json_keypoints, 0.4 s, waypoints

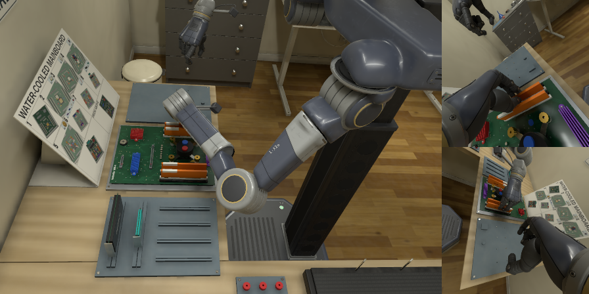R 384 -305 162, 0 0 -100, 50 87 0, 32, tips 15 15 109, 16 80 109, 6 44 74, -10 40 66, -21 39 60. L 412 -99 49, -2 -11 -99, -1 99 -11, 0, tips 15 -40 124, 24 -55 127, 4 -56 125, -10 -43 56, -22 -42 51. Base. Camera 424 746 825, -12 -69 -72, -99 6 10
{"right": {"points": [383.7, -305.6, 282.4, 370.8, -327.9, 162.3, 396.6, -283.0, 162.4], "thumb": [15.3, 14.9, 108.5], "index": [15.7, 79.6, 108.9], "middle": [6.5, 43.7, 73.9], "ring": [-9.8, 40.1, 65.8], "little": [-21.0, 39.4, 59.9]}, "left": {"points": [415.1, -85.4, 168.1, 412.1, -88.5, 47.8, 412.4, -108.5, 50.0], "thumb": [14.9, -40.2, 123.9], "index": [24.4, -55.1, 126.6], "middle": [4.3, -55.6, 125.2], "ring": [-10.1, -43.2, 56.0], "little": [-21.9, -41.7, 50.9]}, "base": [0.0, 0.0, 0.000]}

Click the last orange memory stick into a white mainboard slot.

{"right": {"points": [383.7, -305.5, 281.8, 370.8, -328.0, 161.8, 396.7, -282.9, 161.8], "thumb": [15.3, 14.7, 108.6], "index": [15.7, 79.8, 108.9], "middle": [6.5, 43.7, 74.0], "ring": [-10.0, 40.2, 65.8], "little": [-20.7, 39.4, 60.0]}, "left": {"points": [415.5, -88.1, 172.6, 412.5, -86.1, 51.7, 412.9, -116.7, 55.1], "thumb": [15.1, -33.3, 123.5], "index": [24.8, -61.6, 125.8], "middle": [5.6, -61.7, 125.0], "ring": [-10.2, -42.9, 56.9], "little": [-21.4, -41.3, 51.6]}, "base": [0.1, 0.1, 0.000]}
